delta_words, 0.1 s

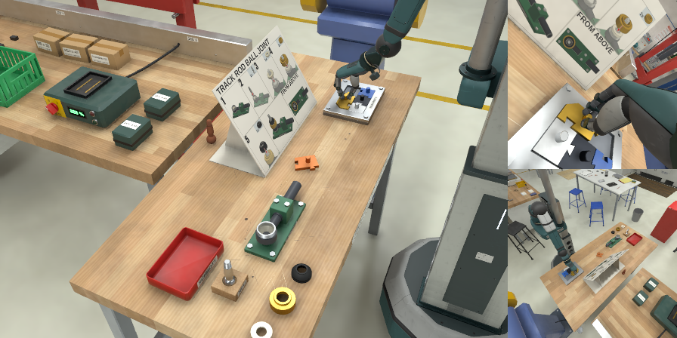R 272 913 1379, 1 100 5, -88 -1 47, 5, tips 15 34 125, 24 54 126, 7 56 126. Base. Camera 961, -3 67 74, 100 4 0

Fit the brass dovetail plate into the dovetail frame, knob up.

R down 2 tipaway 0 close 5t500511497i500497498m499493497 B500500500
